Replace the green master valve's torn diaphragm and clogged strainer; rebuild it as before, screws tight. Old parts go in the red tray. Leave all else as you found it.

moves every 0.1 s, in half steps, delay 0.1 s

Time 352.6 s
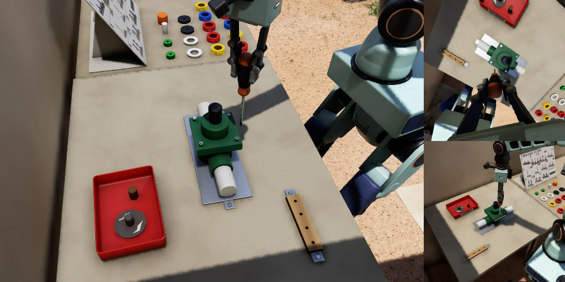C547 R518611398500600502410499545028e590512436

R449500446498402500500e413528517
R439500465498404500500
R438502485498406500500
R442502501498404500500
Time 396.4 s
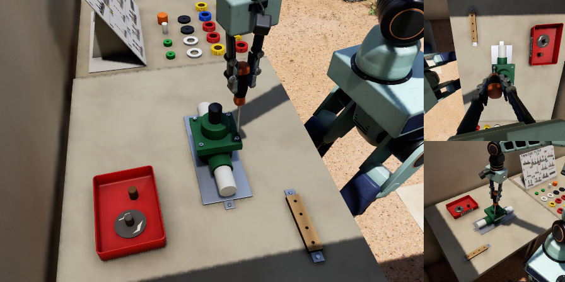C547 R516612393500600501414500449028e587512435

R502500500500396500500
R500500500500436500500
R500500500500476500500
hold
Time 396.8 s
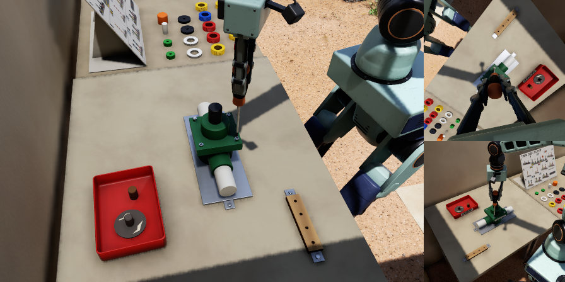C547 R516612393499600500467500406028e587512436

hold
R500508498500500498500
R498516498500506498500
R498512500500544500500
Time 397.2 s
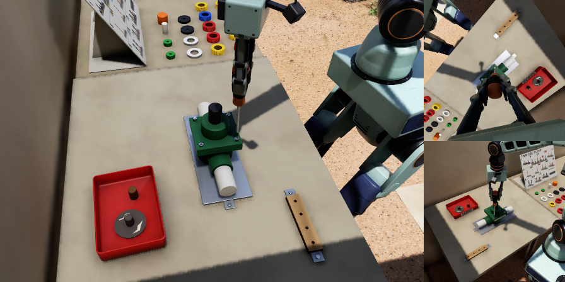C547 R516613393500600500469500405028e586512436

R500508500500588500500
R498508500502608500500
R498506500502612500500
R498506500500614500500
